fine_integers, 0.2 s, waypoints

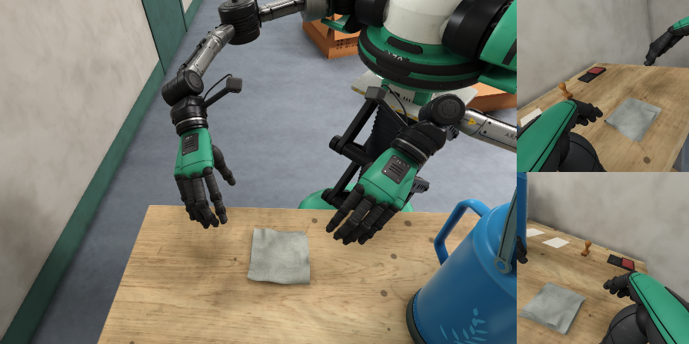R 632 -6 1001, -8 45 -89, 69 67 28, 96, tips 15 -12 123, 21 106 124, 4 106 125, -12 107 122, -28 103 103. L 481 158 987, 29 -27 -92, -93 -29 -21, 96, tips 15 12 123, 21 -106 124, 4 -107 126, -12 -107 121, -28 -104 102. Camera 799 320 1464, -41 -53 -74, -75 65 -5
63179,-565,100095,-10340,-26426,-5846,9600,1531,-1231,12295,2080,10588,12414,402,10597,12510,-1236,10712,12185,-2818,10345,10277,48073,15771,98695,24164,-18465,6234,9600,1510,1188,12309,2119,-10554,12415,379,-10655,12576,-1240,-10671,12138,-2848,-10444,10220

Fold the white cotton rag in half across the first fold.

done
